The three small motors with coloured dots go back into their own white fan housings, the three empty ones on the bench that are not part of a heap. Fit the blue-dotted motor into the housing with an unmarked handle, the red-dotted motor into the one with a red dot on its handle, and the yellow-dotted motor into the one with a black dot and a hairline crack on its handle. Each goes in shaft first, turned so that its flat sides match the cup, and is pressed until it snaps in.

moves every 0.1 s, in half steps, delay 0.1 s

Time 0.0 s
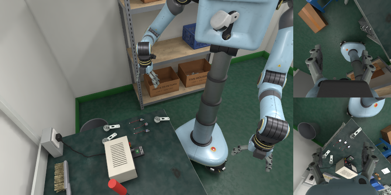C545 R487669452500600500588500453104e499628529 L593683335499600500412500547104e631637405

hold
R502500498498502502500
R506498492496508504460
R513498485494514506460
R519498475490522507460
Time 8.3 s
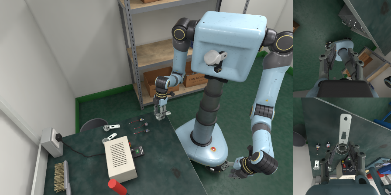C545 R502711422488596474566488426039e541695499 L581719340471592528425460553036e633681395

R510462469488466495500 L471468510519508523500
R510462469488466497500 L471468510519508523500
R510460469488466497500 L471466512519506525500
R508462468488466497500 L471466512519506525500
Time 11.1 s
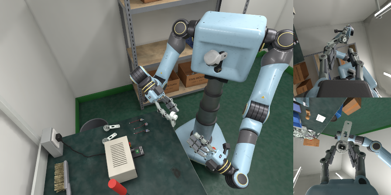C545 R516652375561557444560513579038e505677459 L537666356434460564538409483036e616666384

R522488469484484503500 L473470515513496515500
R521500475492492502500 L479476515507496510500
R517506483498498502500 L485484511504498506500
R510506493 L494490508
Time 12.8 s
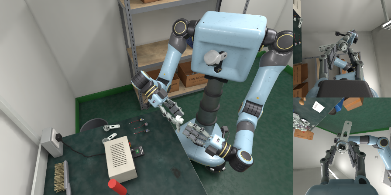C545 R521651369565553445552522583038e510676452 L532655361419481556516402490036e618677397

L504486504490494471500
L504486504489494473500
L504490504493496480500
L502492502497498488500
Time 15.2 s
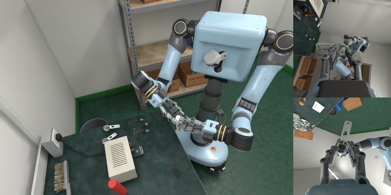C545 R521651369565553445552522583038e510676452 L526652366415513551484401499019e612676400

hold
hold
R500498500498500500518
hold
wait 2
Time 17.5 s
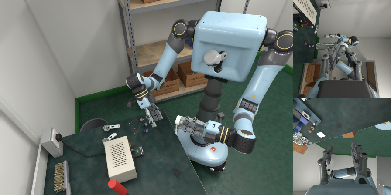C545 R496680386536582456530535589046e502681470 L526647362412504547503401514019e613676398

R468566534515488527500 L501474480478492529500
R468564536517488525500 L501474480478492527500
R468562538517486525500 L499474480478492527500
R468560538517486525500 L499474480478490527500
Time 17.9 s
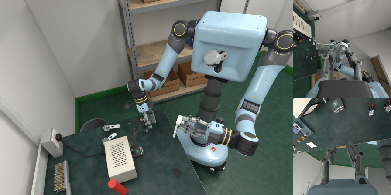C545 R490693393524591467516530594034e504683473 L526642358410494543520406528019e615676397

R470560540519486523500 L499474480480488527500
R472558540519484521500 L501474478480488527500
R472556542521484519500 L501474478479488525500
R472552542521484517500 L499474478479486525500
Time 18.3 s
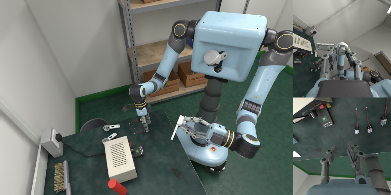C545 R482707403510598484499516599034e508686477 L526636352409481537536420547019e615675396

R474552543521482517500 L499474478479484525500
R478552537519484513500 L501472478481484523500
R486552527516490509500 L501472478481484523500
R493544516510494507500 L499474478479482523500
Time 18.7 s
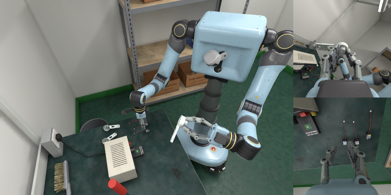C545 R477719411502600498487502599034e511688479 L526630347410470530543436564019e615675395

R498530506 L499474478479480521500
R498516502 L501470478481480521500
R500506500 L501470476481480521500
L501472476481478519500
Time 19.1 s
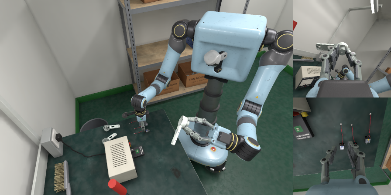C545 R476724412500600500485500599034e512688479 L526624342411459522541454579019e615674394

L501474476481476519500
L501472478481476519500
L499472478483476517500
L499472476483474515500
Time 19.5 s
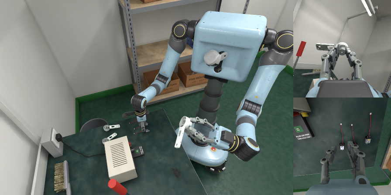C545 R476724412500600500486500599034e512688479 L526618337414451514532469590019e614673394

L501470476483472515500
L501470476483472513500
L501470476483472513500
L501472474483472511500
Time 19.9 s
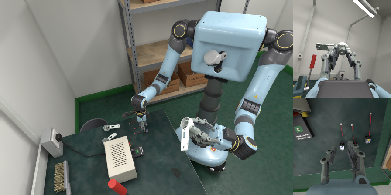C545 R476724412500600500486500599034e512688479 L526611331418442503513486598019e612672394

L501472474485470511500
L501472474485470509500
L501470476486468507500
L501470476488468507500
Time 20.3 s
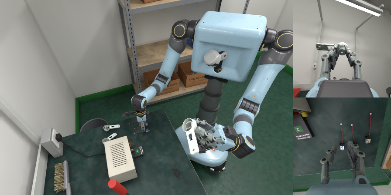C545 R476724412500600500486500599034e512688479 L527606326422437493493497600019e610671394

L501472476488470505500
L501478480490474503500
L501484486494482504500
L500490492498490502500
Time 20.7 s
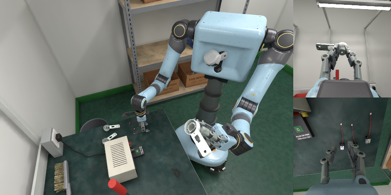C545 R476724411500600500486500599034e512688479 L527601321427434483473505596019e608669394

hold
hold
hold
hold
R502508502
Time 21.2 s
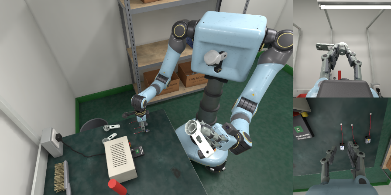C545 R476724412500600500486500599034e512688479 L527600320428433481470505595019e607669394

R502520502500502500500
R502530500
R502536500500502500500
R502534500
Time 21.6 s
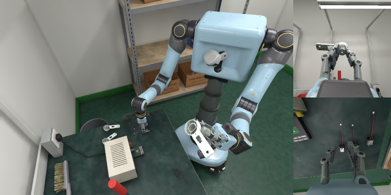C545 R477730412500600500487500599034e514689480 L527600320428433481470505595019e607669394

R502528500
R500518500
R500510500
hold
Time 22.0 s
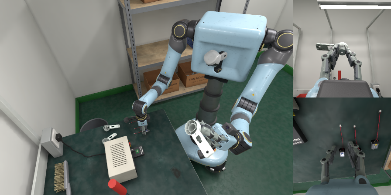C545 R477735412500600500487500599034e515689480 L527600320428433481470505595019e607669394

hold
R500500502500500500479
hold
hold
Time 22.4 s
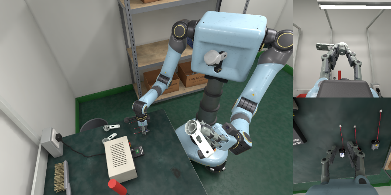C545 R477735412500600500487500599027e515690481 L527600320428433481470505595019e607669394

hold
hold
hold
R500490500
R500480500500500500490
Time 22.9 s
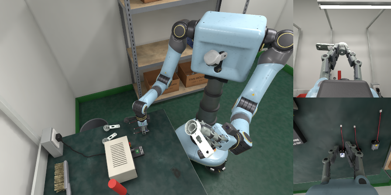C545 R477735412500600500487500599020e515690481 L527600320428433481470505595019e607669394

R502464498498500500500
R502448494496498500500
R505434482490496499500
R510426467484492499500
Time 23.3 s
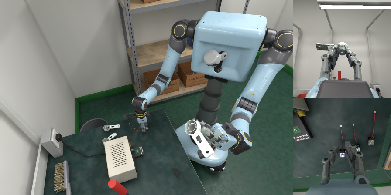C545 R477723410500600496486504599020e513689480 L527600320428433481470505595019e607669394

R515418453478486499500
R519414443472484498500
R520410437468484498500
R520410437468484498500
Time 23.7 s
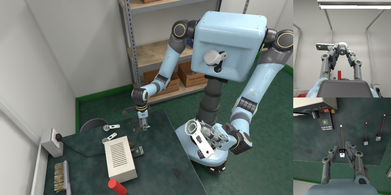C545 R481705398502597476475523594020e510686475 L527600320428433481470505595019e607669394

R520410437468484500500
R520408437468484500500
R520408437468484500500
R520410437468486502500 L502498500498500500500
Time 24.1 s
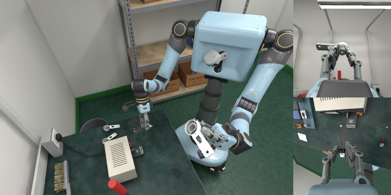C545 R485687386506590458465542584020e509684469 L527600320428433481470505595019e607669394

R519410439466486502500
R519408439466486502500
R519406439468486504500
R519408439468488504500 L500500502
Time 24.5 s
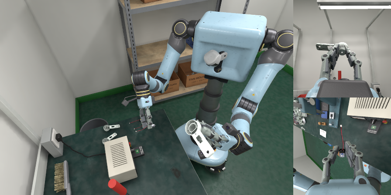C545 R490665370510576436455561565020e507678458 L527600320428433482470506595019e607669393

R519408439468488504500
R519406441468488504500
R519406441466488504500
R519408439466488504500
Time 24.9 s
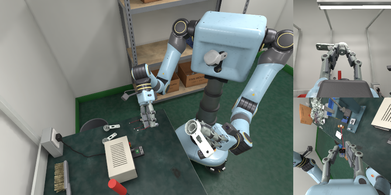C545 R493647358514561422449572547020e508674450 L527600320428433482470506595019e607669394

R519406439468490504500
R517406441468490504500
R519406441466490506500
R519406441466492506500
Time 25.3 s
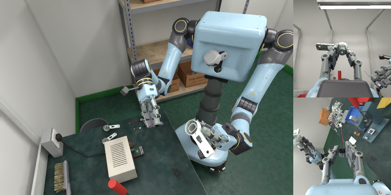C545 R498624343521539410442579521020e510664438 L527600320428433481470506595019e607669394

R519406443468492504500
R519406443468492504500
R519406443468494504500
R519408443468494504500
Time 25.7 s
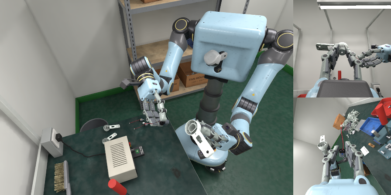C545 R502603330525517405439579498020e512655429 L527600320428433481470506595019e607669394

R521410443468494504500
R521416447470496502500
R524442461478496503500
R527470478484498501500
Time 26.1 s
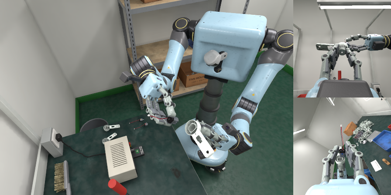C545 R508586319530498405437575479020e515645423 L527600320428433481470506595019e607669394

R522494493
R518508501496500500500
R510508503
hold
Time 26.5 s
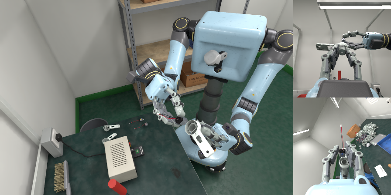C545 R511586318530494405438574476020e518647422 L527600320428433482470506595019e607669394

hold
R506506500502496508500
R510512499501492514500
R516516497501490518500
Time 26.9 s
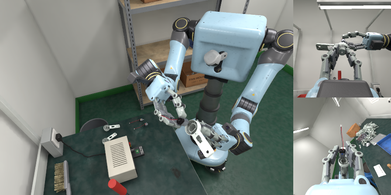C545 R513588318533496406434571474020e518647422 L527600320428433482470506595019e607669394

R518518499503488520500
R516514501503492516500
R512508501502496508500
R508504500
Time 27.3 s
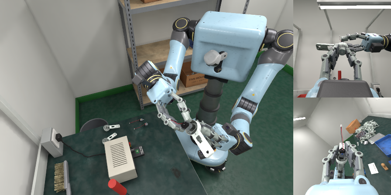C545 R516591317538502408428564471020e518646422 L527600320428433482470506595019e607669394

hold
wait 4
R502496502
hold
hold
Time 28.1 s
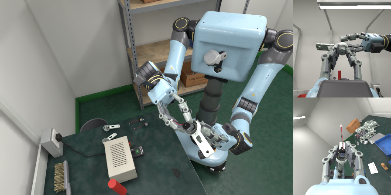C545 R516591317538502408429564471020e518646422 L527600320428433482470506595019e607669394

R500500502
hold
hold
R502500502
R504502502500498502500
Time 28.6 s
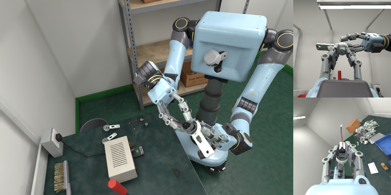C545 R516591317538502408429564471020e518646422 L527600320428433482470506595019e607669394

R506504502
R506504502500500500500
hold
R504498500
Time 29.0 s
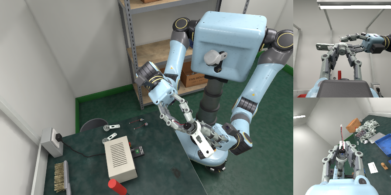C545 R517592318539502408428563471020e519647422 L527600320428433482470506595019e607669394

R504498498
R504498498
R502498500498504494500
R500500504497506490500 L500498502
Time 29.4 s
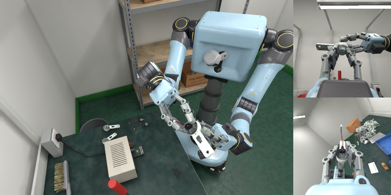C545 R518592317539502408428563471020e520647422 L527600320428433481470506595019e607669394

R500500504495508488500
R500502504495508488500
R500502504495508486500
R500502504495506488500
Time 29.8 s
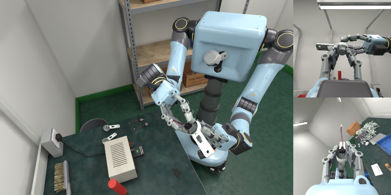C545 R517593318533495406433569473020e523652423 L527600320428433482470506595019e607669394

R500500502496504494500
R500502502
hold
hold
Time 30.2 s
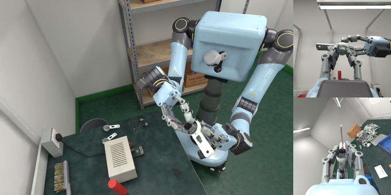C545 R517593318530492405435572473020e525654424 L527600320428433482470506595019e607669394

hold
R502498502500500500510
R502498502500500500504
hold
R500500500
